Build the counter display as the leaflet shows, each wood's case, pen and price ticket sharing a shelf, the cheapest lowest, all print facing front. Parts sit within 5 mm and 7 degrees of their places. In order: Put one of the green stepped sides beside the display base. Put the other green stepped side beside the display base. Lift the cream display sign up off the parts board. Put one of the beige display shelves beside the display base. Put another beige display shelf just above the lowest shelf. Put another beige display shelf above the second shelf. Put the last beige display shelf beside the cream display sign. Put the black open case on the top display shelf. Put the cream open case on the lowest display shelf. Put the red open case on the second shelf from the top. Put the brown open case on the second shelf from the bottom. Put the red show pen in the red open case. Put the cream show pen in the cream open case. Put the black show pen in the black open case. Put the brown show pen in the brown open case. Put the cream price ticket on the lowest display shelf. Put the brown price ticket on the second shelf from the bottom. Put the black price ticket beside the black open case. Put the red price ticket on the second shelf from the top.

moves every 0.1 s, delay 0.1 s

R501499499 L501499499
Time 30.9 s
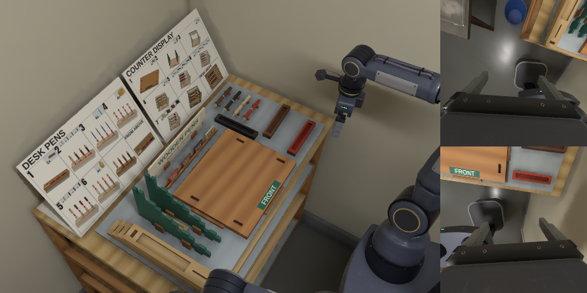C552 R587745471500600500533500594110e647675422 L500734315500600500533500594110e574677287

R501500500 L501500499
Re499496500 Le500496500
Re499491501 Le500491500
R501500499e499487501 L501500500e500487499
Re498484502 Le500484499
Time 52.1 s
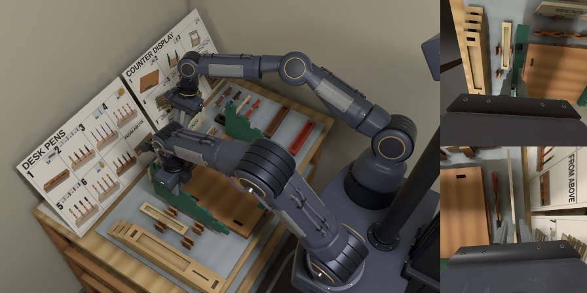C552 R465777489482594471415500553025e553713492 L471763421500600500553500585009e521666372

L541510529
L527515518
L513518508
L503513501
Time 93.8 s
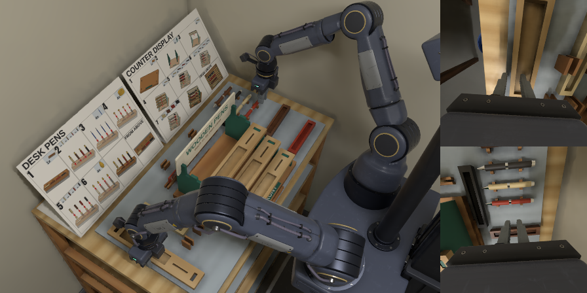C552 R536783529500600500552500585013e593678503 L450801384500600500553500585027e500685364

hold
hold
hold
L501499500
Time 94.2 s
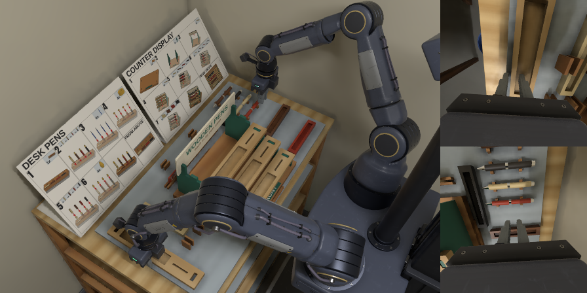C552 R536783529500600500552500585013e593678503 L450801384500600500553500585015e500685364

hold
hold
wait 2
L502486500
L505473501500498500500
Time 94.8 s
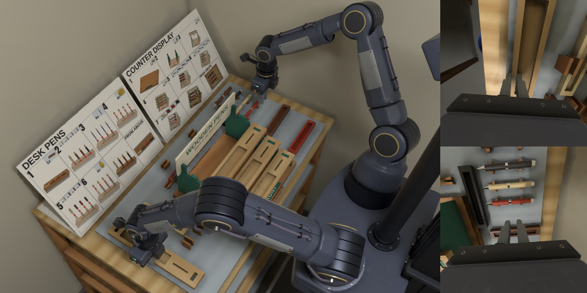C552 R536783529500600500552500585013e593678502 L450801384500600500553500585010e500685364

L516461505501494500500
L530460509501489500500
L542464512500484500500
L549471515500481499500
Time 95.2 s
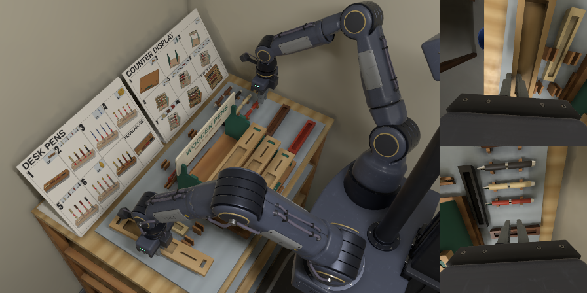C552 R536783529500600500552500585013e593678502 L458787386499600500543500590010e509675362

L552475516500480499500
L553475516500480499500
L550476516500481500500
L548475519500480500500
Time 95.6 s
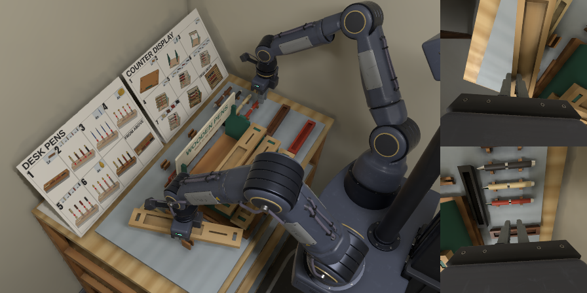C552 R536783529500600500552500585013e593678503 L479776393500600500517500599010e524663362

L543475522500480499500
L538476525500480499500
L534476529500480499500
L530475532500480500500
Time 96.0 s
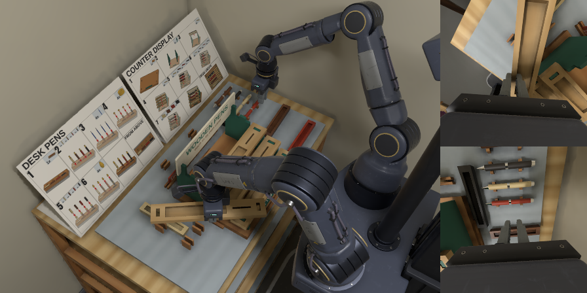C552 R536783529500600500552500585013e593678503 L496767403499600500488500599010e536657360

L524475535501480500500
L519475538501480500500
L514475542501480500500
L510476545500480500500
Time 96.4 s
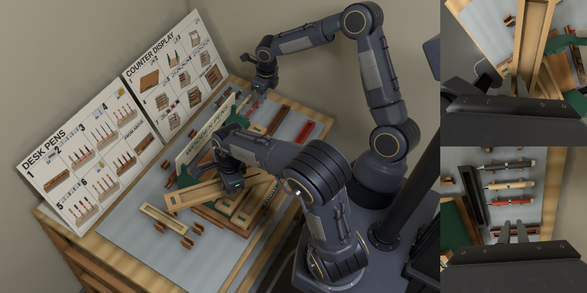C552 R536783529500600500552500585013e593678503 L505757418500600500461500592010e542655362

L505476548500480500500
L501476550501480500500
L499477552501481500500
L498480553501481500500
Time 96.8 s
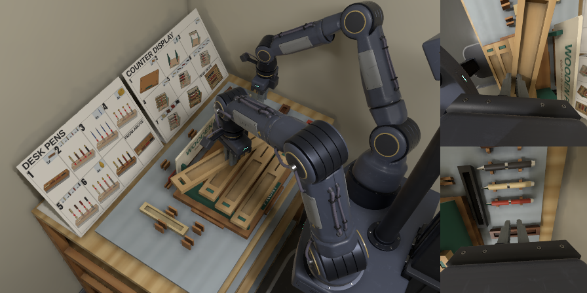C552 R536783529500600500552500585013e593678503 L506747438500600500436500577010e542656374

L497491552500481500500
L497505550501481500500
L498526536501486500500
L499540522501491500500
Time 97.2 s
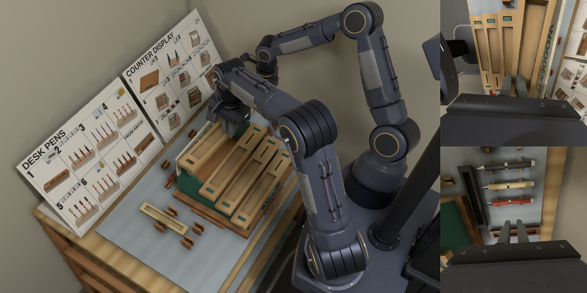C552 R536784529500600500552500585013e593678502 L505746459500600500418500557010e542661392

L499540508
L500531501
L500516498
hold
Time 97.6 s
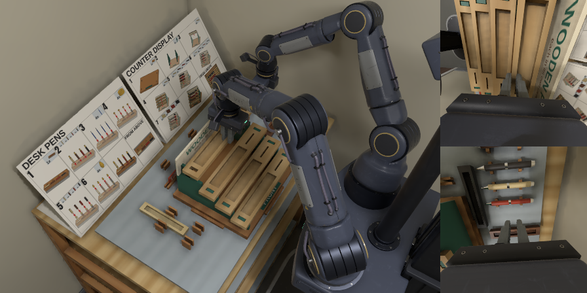C552 R536784529500600500552500585013e593678502 L504760463500600500415500553010e540667402

hold
hold
hold
hold
L500499498
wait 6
L500504498
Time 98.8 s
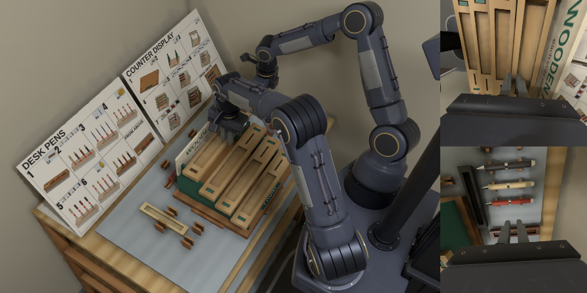C552 R536784529500600500552500585013e593678502 L504761463500600500415500553010e539667402

L500508498
L501511498
L501510498
L500510498
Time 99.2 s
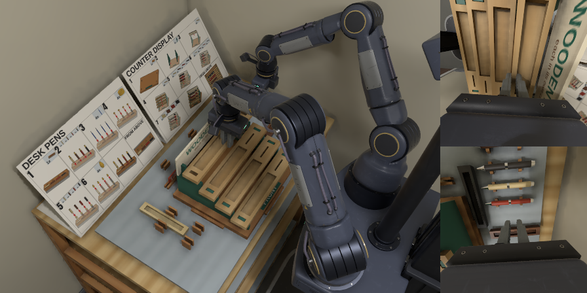C552 R536784529500600500552500585013e593678502 L504764463500600500415500553010e539668403

L500509498
L500506499
hold
hold
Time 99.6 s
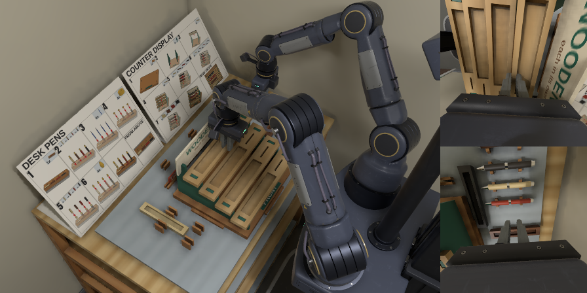C552 R536784529500600500552500585013e593678502 L504768463500600500415500553010e538669404

hold
L501499499500499500510
hold
hold
L500499498
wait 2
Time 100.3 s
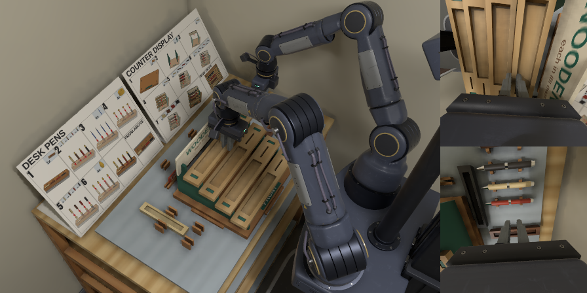C552 R536784529500600500552500585013e593678502 L504768463500600500415500553010e538669404

hold
hold
hold
hold
R494501491499500501500 L501491499500504500500
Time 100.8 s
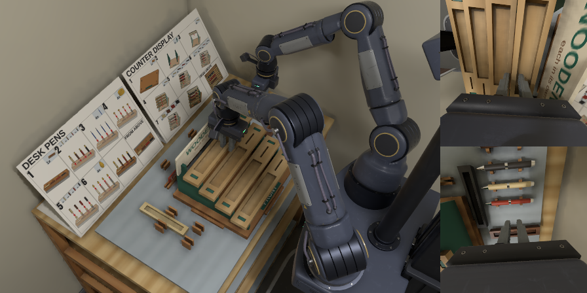C552 R536783529500600500552500585013e593678503 L504768463500600500415500553020e538669404

R487504481497500502500 L501481499500507500500
R479507470494500504500 L500476498501513501500
R475509465493500504500 L499477497500517500503
R474511464493500504500 L496477494500520500500
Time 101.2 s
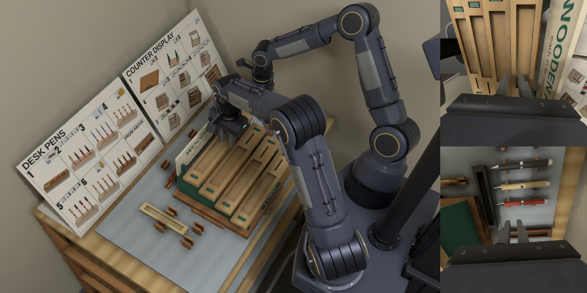C552 R530786521496600494552507585013e591679503 L504761463500600500423499563020e539667402

R476513467493500504500 L493477490500520500509
R486514479 L488477482500520500500
R495515491498500502500 L482477475500520500515
R500510498 L478480470500520500500
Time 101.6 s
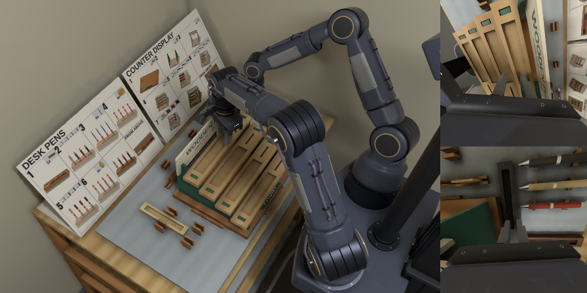C552 R522791510493599487551515584013e586683503 L500752458500600500443500582035e537664395

L476483467500520500506
L476488467500520500500
L476492466500520500504
L475498466500520500500
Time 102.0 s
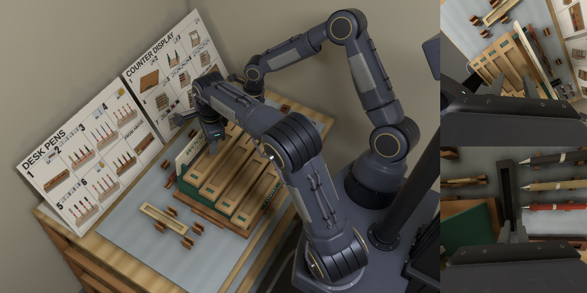C552 R522794510492599486551516584013e585684504 L490745445500600501469499595045e533662384

L475503467499520500500
L475509467499520500500
L476515467500520500503
L476523467500519500500
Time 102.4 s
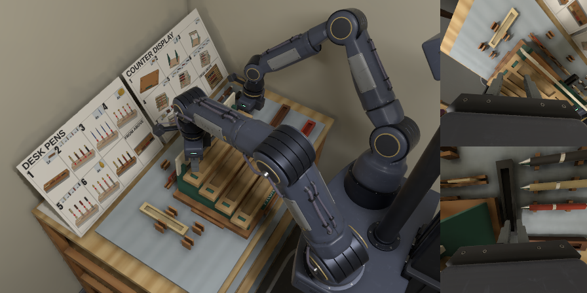C552 R522794510492599486551516584013e585684504 L480748431500600500498500600048e529662376

L476530467500520500500
L477537469500520500500
L478544471500520501500
L483549477500518501500
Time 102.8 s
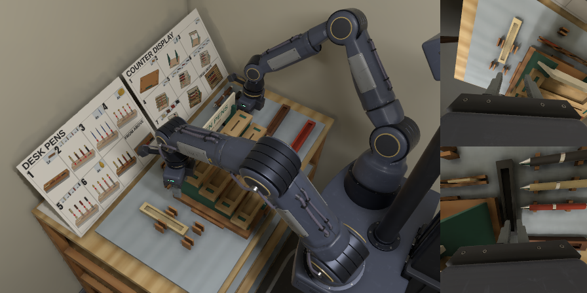C552 R522793510492599486551516584013e585684504 L470761418501600500526500597048e523665372

L488551482500517501500
L492554487500515500500e473523504
L495551492500513500500e474524506
L498542496500509500500e480521507
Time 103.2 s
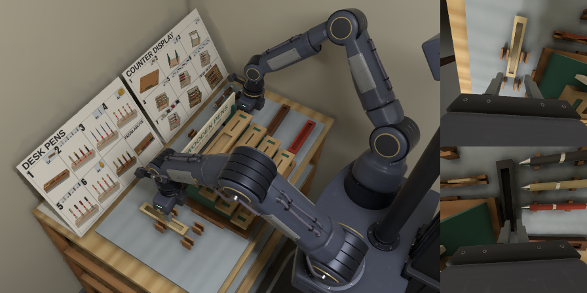C552 R522793510492599486551516584013e585684504 L465783412501600500547500588048e513672372

L501530499500505501500e487515507
L501514500
L501504500
hold
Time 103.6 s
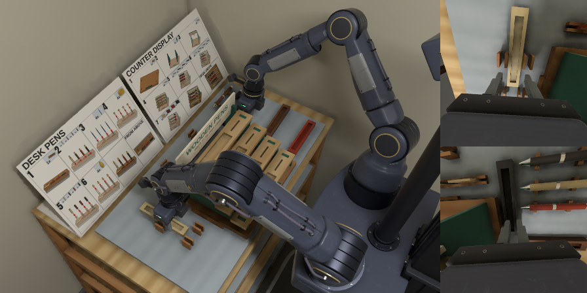C552 R522793510492599486551516584013e585684504 L465794411500600500553500585048e507679375

hold
hold
hold
R500500499
L501499500
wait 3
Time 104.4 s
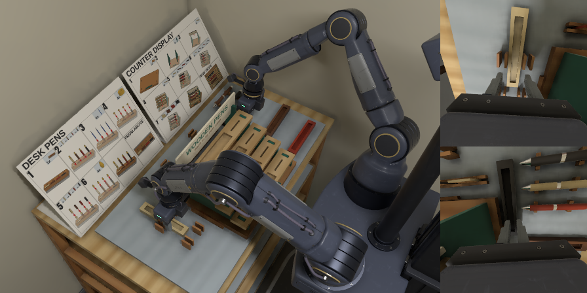C552 R522794510492599486551516584013e585684504 L465794411500600500553500585048e507679375

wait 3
R501507500
R501514500
R501517500 L500499500
R500513500
hold
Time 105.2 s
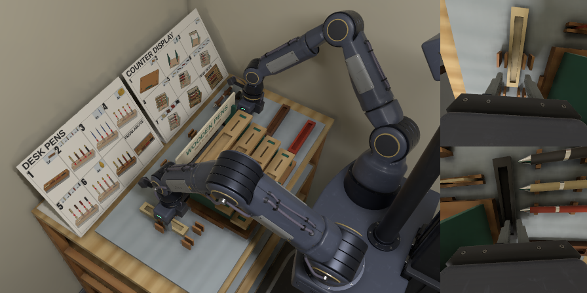C552 R522798510492599486551516584013e583687505 L465794412500600500553500585048e507679375

R501502500
hold
R501499499500501500487
hold
hold
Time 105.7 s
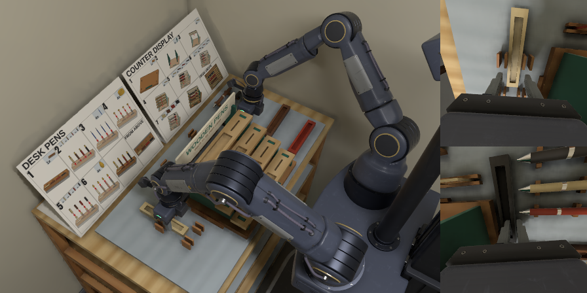C552 R522800510492599486552516584013e582688505 L465794412500600500553500585048e507679375

hold
hold
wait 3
R501487502501497500500
R501473506501495500500
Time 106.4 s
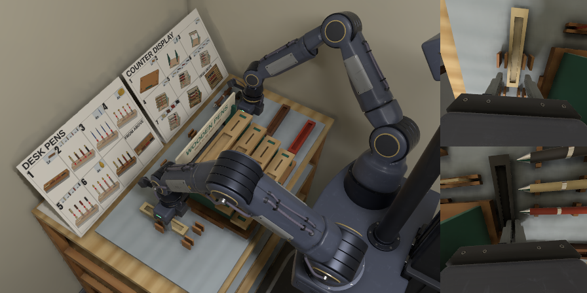C552 R522800510492599486552516584006e582688505 L465794412500600500553500585048e507679375

R501457510501491500500e516486498
R502449513501489500500e518486498
R501443515501487500500
R501443514501487500500
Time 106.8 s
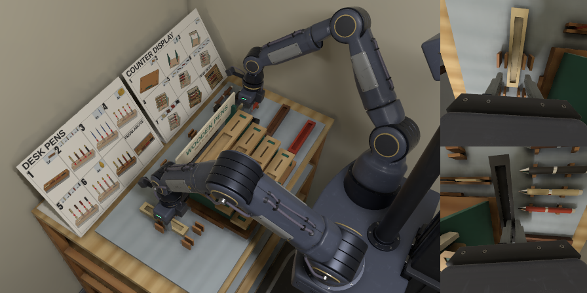C552 R522785514493599487542515589006e589682504 L465794412500600500553500585048e506679375

R501442514502486499500
R501444512502486499500
R499444507502484500500
R496445499502482500500
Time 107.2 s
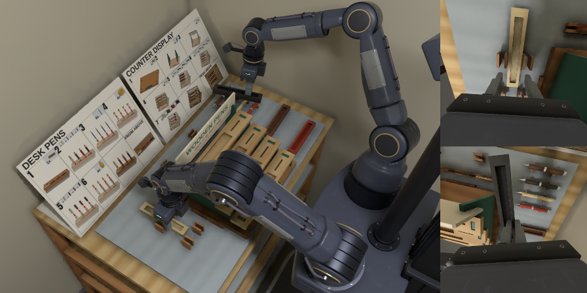C552 R522762520496599488524512596006e594676501 L465794412500600500553500585048e506679375

R493453487502481500500
R489463475502480501500
R487475463502480501500
R485483454502480501500
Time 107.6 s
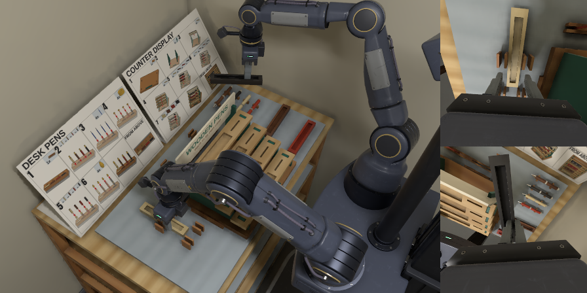C552 R519743516498599490498510599006e594673497 L465794412500600500553500585048e507679375

R483489449502480501500
R482490446502480501500
R481490447501480501500
R480488450501480501500
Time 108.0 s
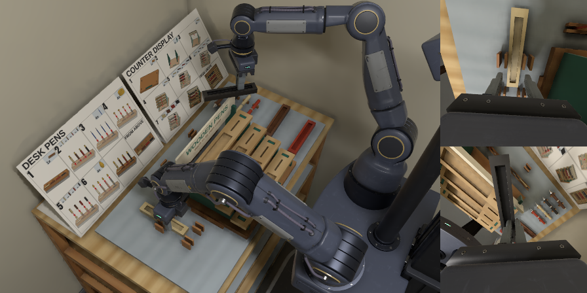C552 R512737496500600493470507595006e590670491 L465794412500600500553500585048e507679375

R478485453501480502500
R476483454501480502500
R477490460501480502500e475509489
R480502468501480502500
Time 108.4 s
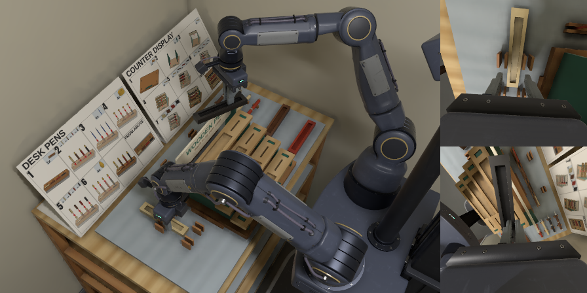C552 R503732476500600494444504583006e582671485 L465794412500600500553500585048e506679375

R485523478501481502500
R490540485501482502500
R496552492500484502500
R499553497500486502500
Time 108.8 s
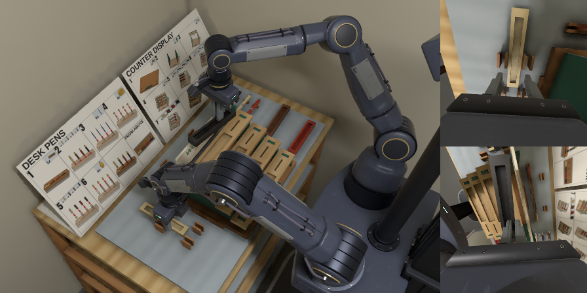C552 R496739466499600496424502565006e574675484 L465794411500600500553500585048e506679375

R501543500500491502500
R501530500
R501515499500499501500
R501505500
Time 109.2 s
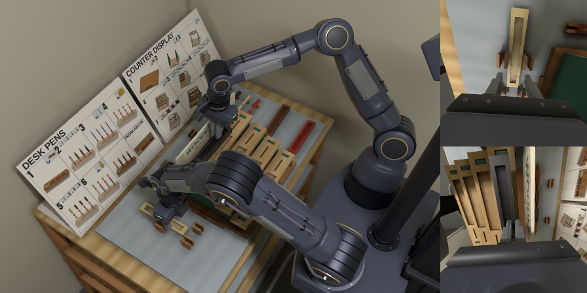C552 R496757465498600496415500553006e571680487 L465794412500600500553500585048e507679375

hold
hold
hold
hold
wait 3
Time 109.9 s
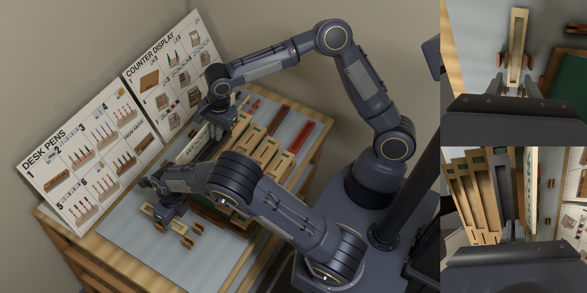C552 R496759465497600496415500553006e571680487 L465794411500600500553500585048e507679375

R501503499 L502507500
R501507499499499500500 L502515499
R501510500 L502517499
R501508501 L501512500
R502506501 L501507500
